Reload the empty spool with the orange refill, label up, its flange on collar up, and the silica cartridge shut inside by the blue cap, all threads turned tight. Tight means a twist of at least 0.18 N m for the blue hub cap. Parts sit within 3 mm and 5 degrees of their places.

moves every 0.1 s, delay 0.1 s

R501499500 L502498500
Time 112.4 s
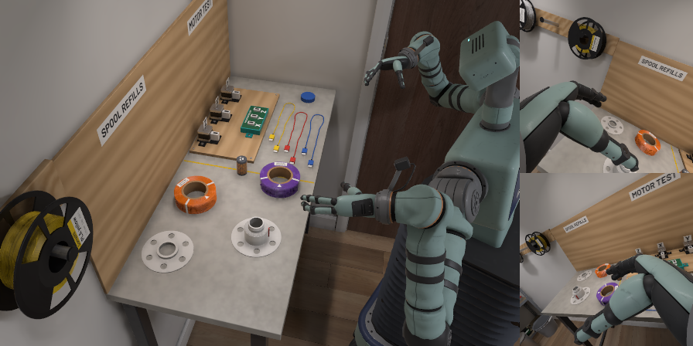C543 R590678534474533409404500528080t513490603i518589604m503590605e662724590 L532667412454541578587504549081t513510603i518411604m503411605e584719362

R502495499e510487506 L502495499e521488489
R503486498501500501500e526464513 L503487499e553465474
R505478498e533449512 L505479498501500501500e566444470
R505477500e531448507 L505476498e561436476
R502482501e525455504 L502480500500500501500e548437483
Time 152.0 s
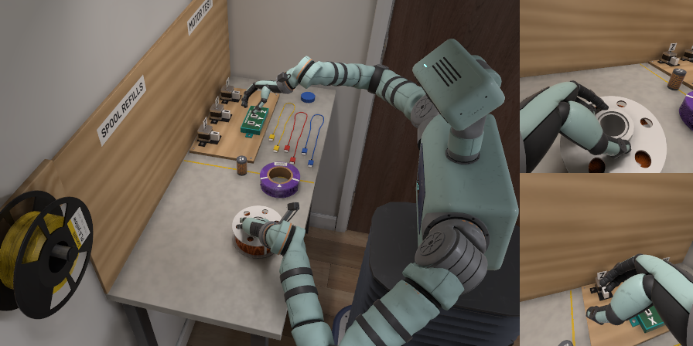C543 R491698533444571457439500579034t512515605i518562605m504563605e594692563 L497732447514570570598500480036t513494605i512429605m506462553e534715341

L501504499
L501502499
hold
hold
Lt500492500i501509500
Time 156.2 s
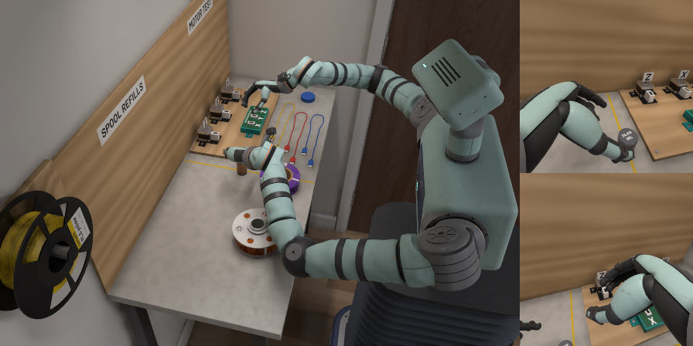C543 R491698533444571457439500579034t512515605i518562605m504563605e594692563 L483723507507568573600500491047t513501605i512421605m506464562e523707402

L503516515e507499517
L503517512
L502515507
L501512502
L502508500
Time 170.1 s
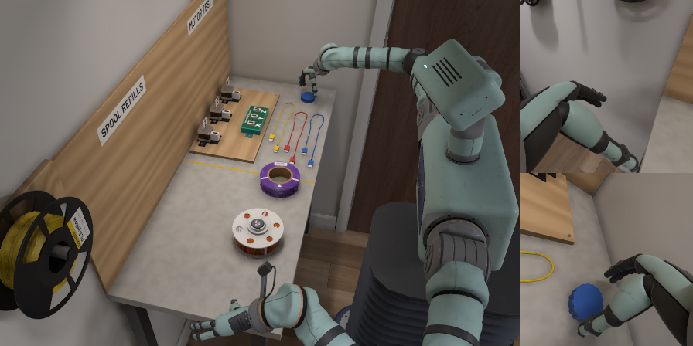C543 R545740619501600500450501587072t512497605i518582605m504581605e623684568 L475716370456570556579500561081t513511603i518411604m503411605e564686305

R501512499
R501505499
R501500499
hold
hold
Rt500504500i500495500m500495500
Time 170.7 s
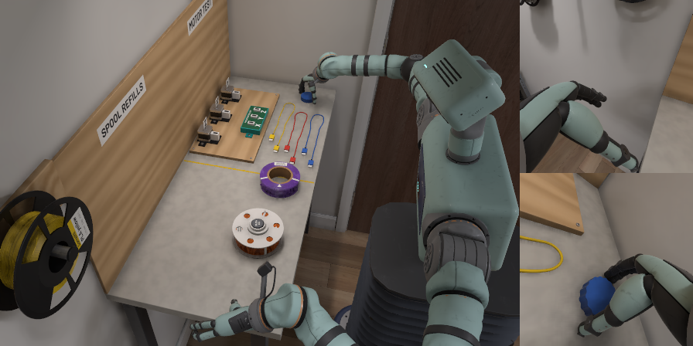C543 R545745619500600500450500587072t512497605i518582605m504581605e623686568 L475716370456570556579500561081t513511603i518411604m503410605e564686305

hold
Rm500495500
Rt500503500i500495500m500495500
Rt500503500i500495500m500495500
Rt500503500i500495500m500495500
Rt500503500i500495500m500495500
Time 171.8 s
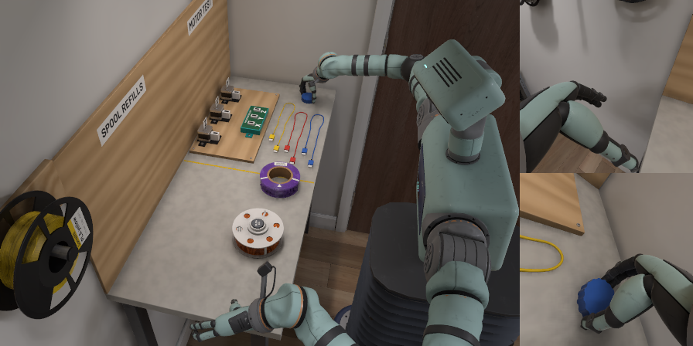C543 R545745619500600500449501586052t512503605i518568605m504568605e623686568 L475716370456570556579500561081t513511603i518411604m503410605e564686305

Rt501520499i500491499m500497499
Rt501521498i500489498m500495498
R501494499t501520498i499487498m500492498 L503498504501501500500
R500486497500499501500t501520498i499486498 L506497512502504502500
R498476490500496501500 L511495523503507504500
R496468480500492500500 L516494532505509505500
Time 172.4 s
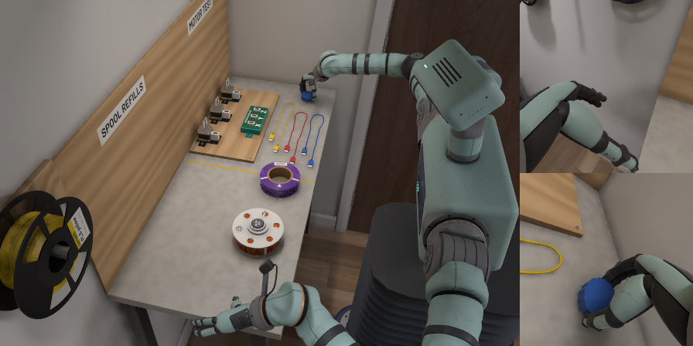C543 R545741618500600500448500585049t513506605i518568605m503568605e625682568 L476715374457568559582501558081t513511603i518411604m503410605e563688306

R493465471500487500500 L518494539506511505500
R491466465500483500500 L518495542507512505500
R489472459500479500500 L519497542507512506500
R488481453500475500500e505482497 L519500542507512506500
R487488449499471500500 L519503542508512505500
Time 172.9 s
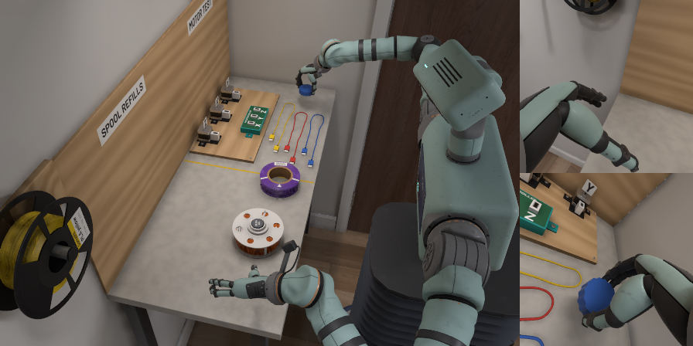C543 R540725600500600501425499566049t513506605i518568605m503568605e628666566 L486713397465557574591504540081t513511603i518411604m503410605e560703311

R487493448499469500500 L518505542508512504500e493529517
R487496448499468500500 L518508542508513504500
R486497447499467500500 L518510542508513504500
R486497447499467500500 L516512540507511503500
R486497446499467501500 L513513537506509502500
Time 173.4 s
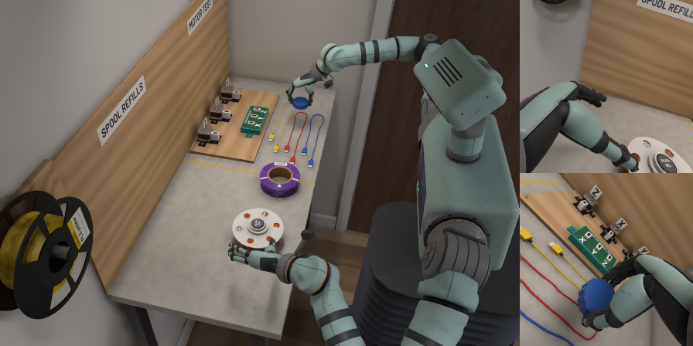C543 R532723572501600501401501513049t513506605i518568605m503568605e627671567 L496717421479543588598508519081t513511603i518411604m503410605e557721323

R486497446499467501500 L509515532505507501500
R485497446499468500500 L505515527503505501500e496518521
R485497446499468500500 L501514522e495514519
R485497446499467500500 L499513517
R485497446499467500500 L499509511
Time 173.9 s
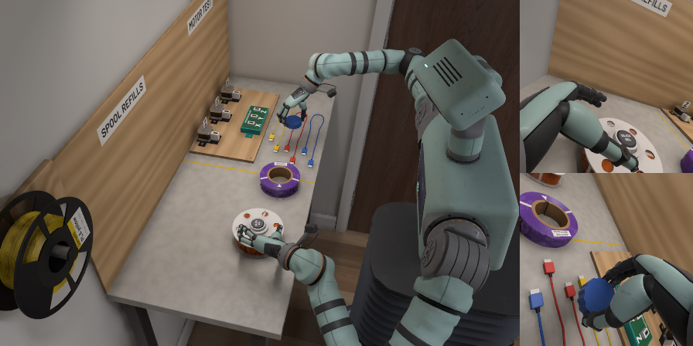C543 R524723543500600501411501455049t513506605i518568605m503568605e613685568 L499725437487537592599509511081t513511603i518411604m503410605e556732335

R485497445499467501500
R486496446500467501500
R486496446500468500500
R486497447499468500500
R486497447499468500500
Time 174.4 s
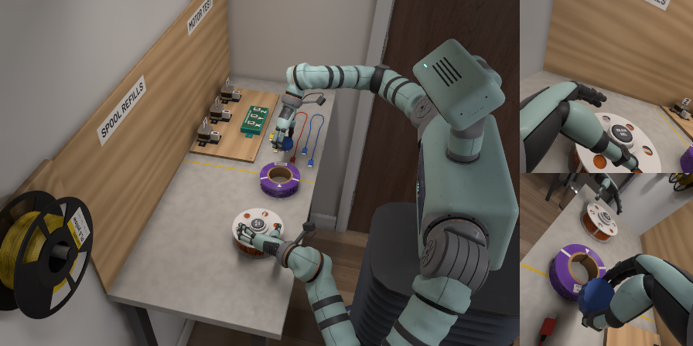C543 R516722514500600501454501411049t513506605i518568605m503568605e587695560 L498727439487537592599509511081t513511603i518411604m503410605e556733336

R486497447500469500500
R486497447500469500500
R486497447499468501500e450504459
R486497447499468501500e452501454
R487497448500469500500e456495451
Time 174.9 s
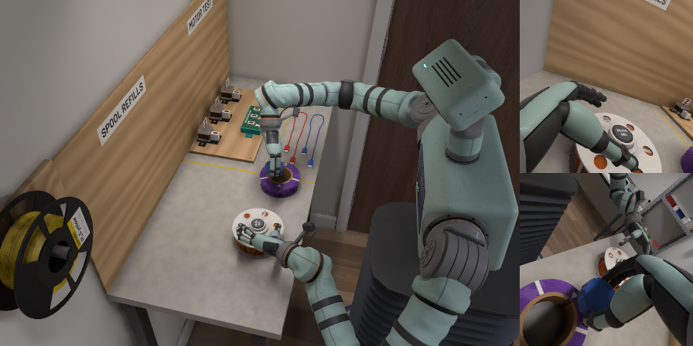C543 R508721486500600500514500401049t513506605i518568605m503568605e559696540 L498727439487537592599509511081t513511603i518411604m503410605e556733336

R487498450500471500500t500520498
R488500453500474501500
R490502457500478501500
R491504462500483501500
R492506468500488501500
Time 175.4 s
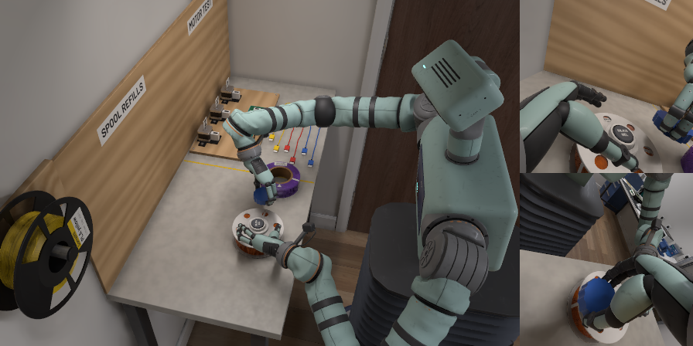C543 R500722460501600500560500420049t512506605i518568605m503568605e543691512 L498727439487537592599509511081t513511603i518411604m503410605e556733336

R494507474500492501500
R495507479500495501500
R497504486500497501500
R500501495
hold
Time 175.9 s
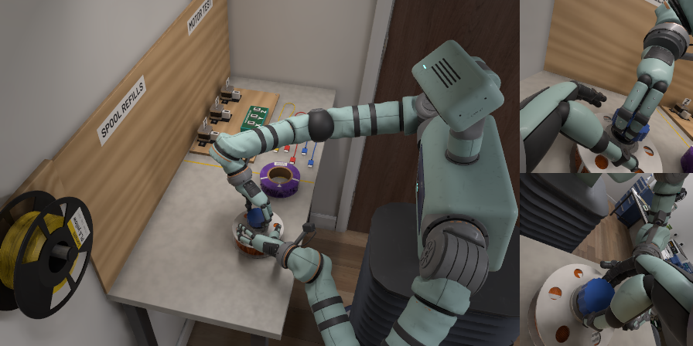C543 R497726447500600501569500428049t512506605i518568605m503568605e540690499 L498727439487537592599509511081t513511603i518411604m503410605e556733336

hold
hold
hold
hold
hold
R502498502
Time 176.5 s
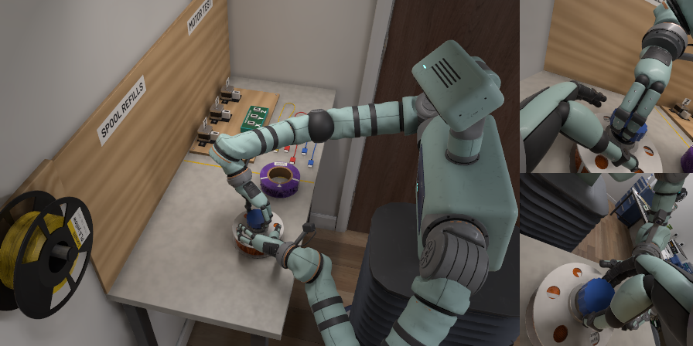C543 R497726448500600500569500428049t512506605i518568605m503568605e540690500 L498727439487537592599509511081t513511603i518411604m503410605e556733336

hold
hold
hold
R502502500 L502506501
R503506500500500499500 L502513502
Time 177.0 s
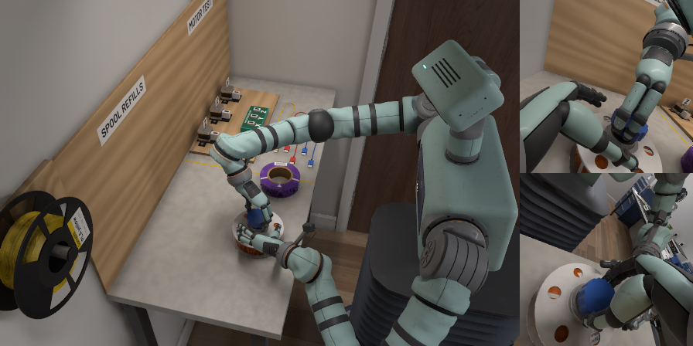C543 R497727448500600500569500428049t512506605i518568605m503568605e540691500 L498728439487537592599509511081t513511603i518411604m503410605e557733336

R503507500 L502514502500500499500
R502505500 L502511501
R502502501 L501509500
R502500501500501500500 L501506501
R501499501500509500500 L501503501
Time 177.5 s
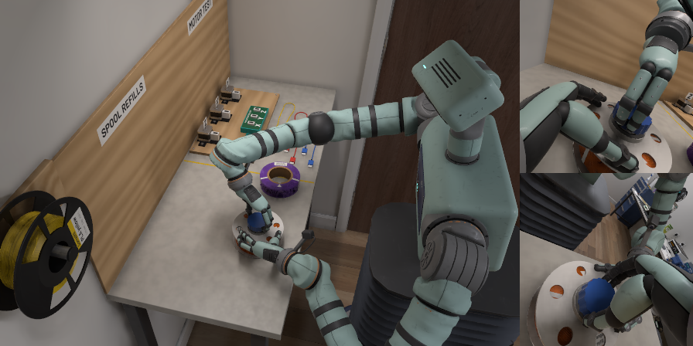C543 R497730448501600501569500427049t511506605i518567605m503568605e540692500 L498734439487537592599508511081t514511603i518411604m505410605e560736337

R501499501500520500500 L501502501
R501499501500534500500
R500499501500545500500 Lt497500500
R500499501500550500500t503520498 Lt496500500m497501500
R500499501499551501500 L501501501m496501500
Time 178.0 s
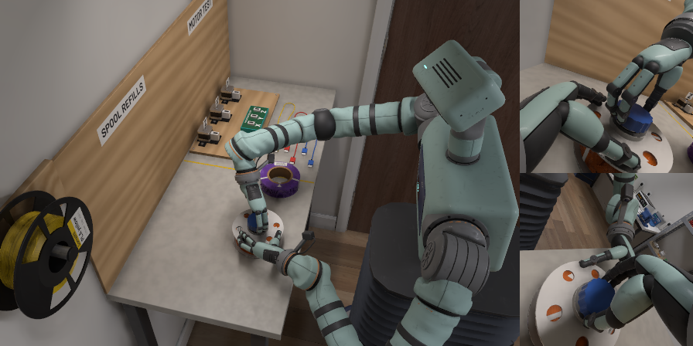C543 R497730447501600501509501400049t511506605i518567605m503568605e546700516 L499735439487537592599508511081t515510603i518411604m506410605e560736337

R499499501499551501500e515510526 Lt495500500
R499499501499550500500
R500499501499550500500 Lt494500500m495501501
R500499502500551500500e501498504
R500499502500551500500 Lt493501499
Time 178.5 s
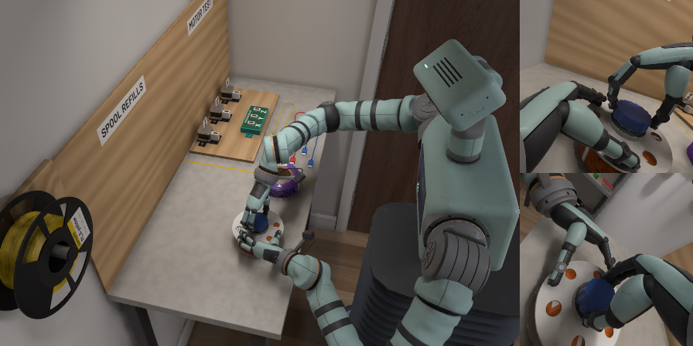C543 R497730447501600500424501435049t512506605i518568605m503568605e551701525 L499735439487537592599508511081t515510603i518411604m505410605e560736337

R500499501500550500500 Lm495502500
R500499502500551500500 Lm494502500
R501499502500551500500 Lt493500499
R501499502501551500500
R501499502501547500500 Lt492500499
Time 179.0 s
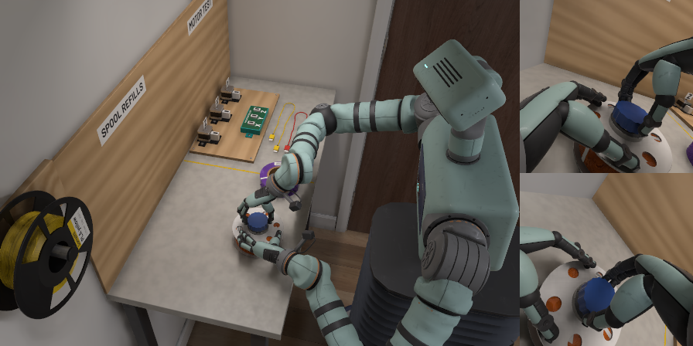C543 R496730448501600498403501524049t513506605i518568605m503568605e544696513 L499734439487537592599508511081t514511603i518411604m504410605e560736337

R501499501502529501500 Lm494502500
Lt491500499
R501498501500502500500
hold
Lm494503500
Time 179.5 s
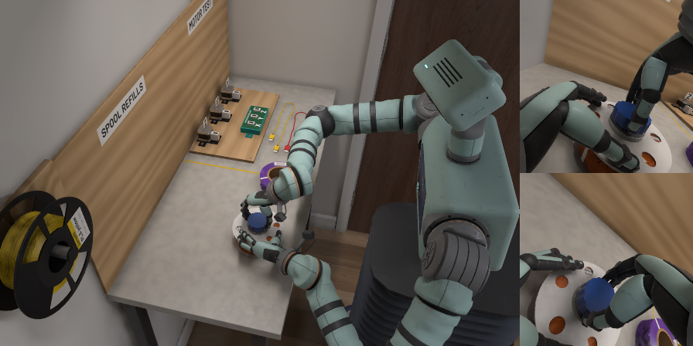C543 R496730448499600499413500549049t513506605i518568605m503568605e542693507 L499734439487537592599508511081t514511603i518411604m504410605e560736337

Rt501515499i499490499m500495500 Lt491499499
R501499501501499500500t500505500i500496500m500498500 Lt490499499
R501499501500497500500t500499500i500501500m500501500
R501499500500495500500t500499500i500501500 Lt489499498
R500499500500491500500t499498500i500502500m500502500
R500499500500481500500t499498500i500502500m500502500 Lt489499498
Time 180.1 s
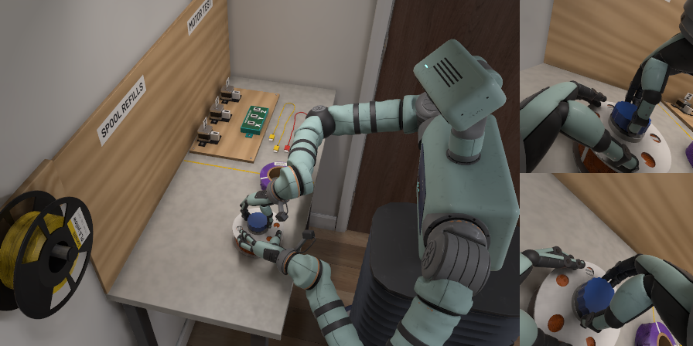C543 R496730448500600499409500541053t513504605i518570606m503569605e543694509 L499734440487537592599508511081t513511603i518411604m503410605e560736337

R500499500500471500500t499495500i500507500m500508500 Lt490499499
R501499499500459500500i500507500 Lt493499499
R501498499500449500500t500498500 Lt494499499
R502498499500445500500t500501500 Lt495499499m495504501
R502498499500445501500
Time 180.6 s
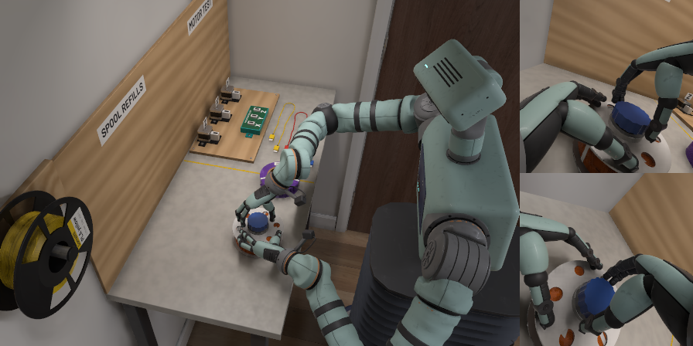C543 R497730447501600500407501463065t513500605i518577606m503577605e549700522 L499734440487537592599509511081t513510603i518411604m503410605e560736337

R502498500499445501500e508506511 Lt498499499
R502498500499445500500 Lt496499500
R501499501499445500500 Lt497499500
R501498501500444500500e489499479 Lt495498500
R501498500500444500500
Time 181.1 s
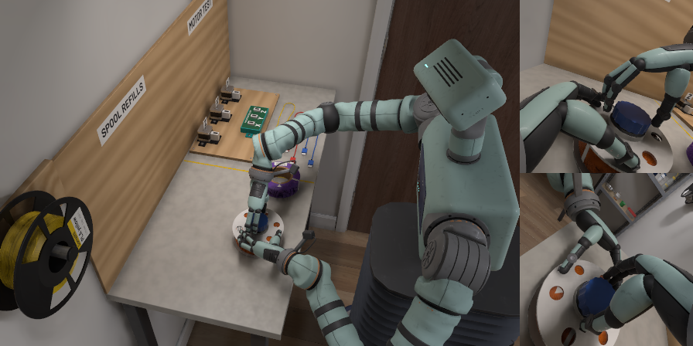C543 R497730448500600500484500401064t513501605i518577606m503577605e549701521 L499734439487537592599509511081t515510602i518411604m503410605e560736337

R501498500500444500500 Lt496498500m496504501
R501498500500445500500 Lt495498500
R501499500500449500500 Lt499498500
R501499500500468500500 Lt494498500
R501498500500488500500
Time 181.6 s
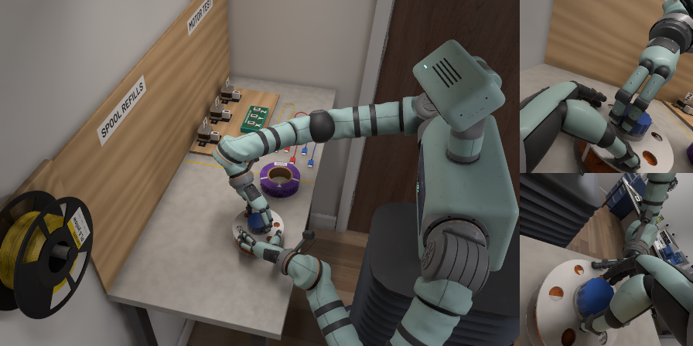C543 R497730448501600499568498426064t513501605i518577606m503577605e540692500 L499734439487537592599509511081t516510602i518411604m504410606e560736337

hold
R501499502501500501500
Lt495498499m495504500
Lt496498499
hold
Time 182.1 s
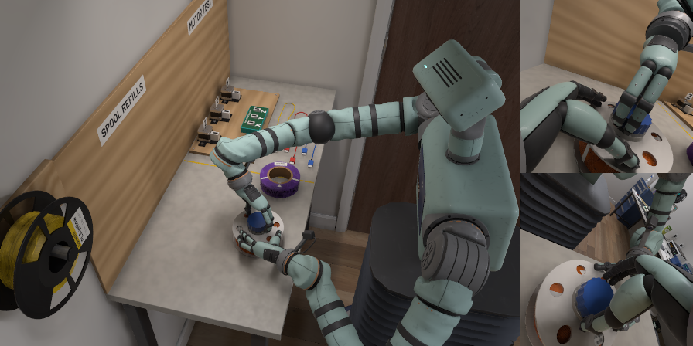C543 R497729448500600499569499428064t513501605i518577606m503577605e540692500 L499734439487537592599509511081t515510602i518411604m504410605e560736337

Lt495498500
Lt495497500
R500500501 Lt495496501
hold
Lt495497500
hold
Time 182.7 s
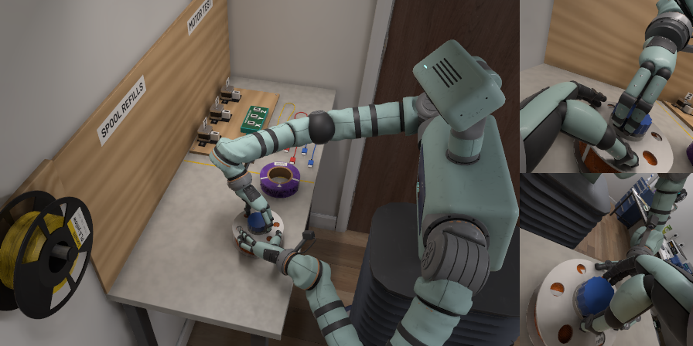C543 R497730448500600499569499428064t513501605i518577606m503577605e540692499 L499734439487537592599509511081t515508603i518411604m503410605e560736337

hold
Rt500503500i500497500m500496500
Rt500504500i500496500m500495500
Rt500504500m500495500
Rt500504500i500496500m500495500
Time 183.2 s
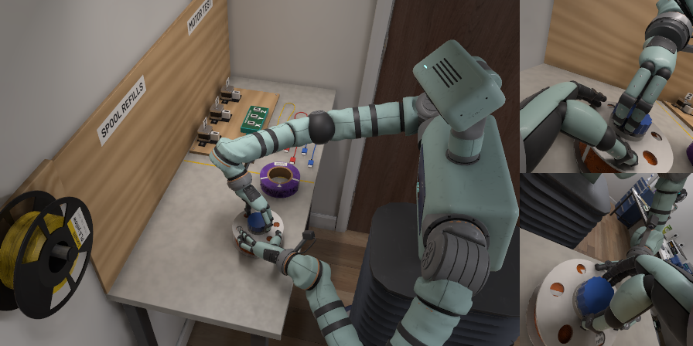C543 R497730448500600499569500428057t513504605i518574606m503573605e540692499 L499734439487537592599509511081t515507602i518411604m503410605e560736337

Rt500504500i500496500m500495500
Rt500504500i500496500m500495500
Rt500499500i500496500m500495500
Rt500502500i500499500m500499500
Rt500511499i500494499m500497499
R501499501t501521498i500490499m500495499
R501499501500504500500t501524497i499487498m500493498
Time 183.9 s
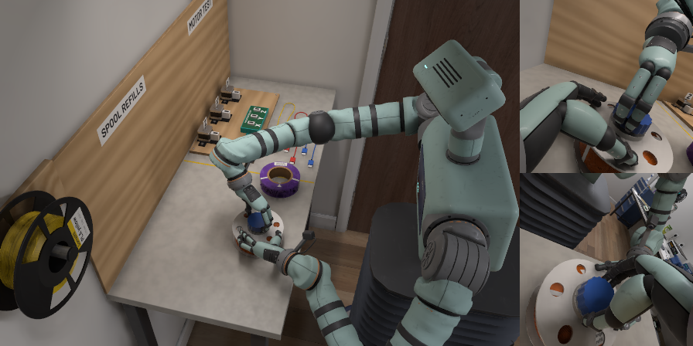C543 R497730448500600499569500428050t513507604i518570605m503569605e540692499 L499734439487537592599509511081t515507602i518411604m503410605e560736337

R501498500500514500500 Lt499499500
R502498500500526500500t502524496i499485498m500490498 Lt495498500
R502499500500538500500
R501498500500546500500
R501498500499549500500
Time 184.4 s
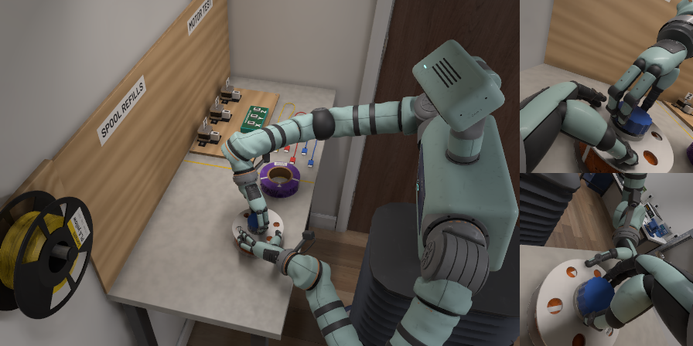C543 R497730448500600501521501402048t512507604i517569605m503568605e545698514 L499734439487537592599509511081t515507602i518411604m503410605e560736337

R501499500499550500500
R501499500499550500500e514506524
R502499500499550500500
R502498500500549500500 Lt499499500
R501499499500549500500e498497499 Lt495498500
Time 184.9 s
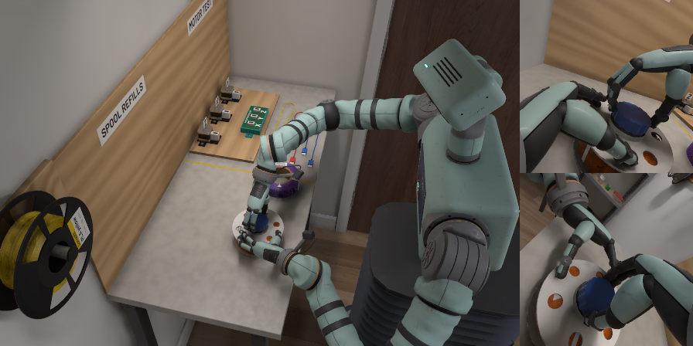C543 R497730448500600500434500425048t511508604i517569605m503568605e551699526 L499734439487537592599509511081t515507602i518411604m503411605e560736337

R500499499500550501500
R500498499500550500500 Lm495504501
R500499499500550500500t505524496
R500499499501550500500 Lm496504501
R500499499501550500500
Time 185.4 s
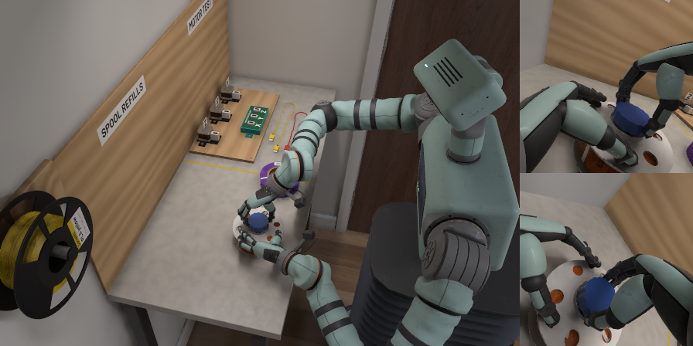C543 R497730448500600499400500510048t511508604i517569605m503568605e545696516 L499734439487537592599509511081t515507603i518411604m503411605e560736337

R500498499501544501500
R500498499501525501500 Lt496498500
R500498499501508500500 Lt499499500
hold
Lt495498500
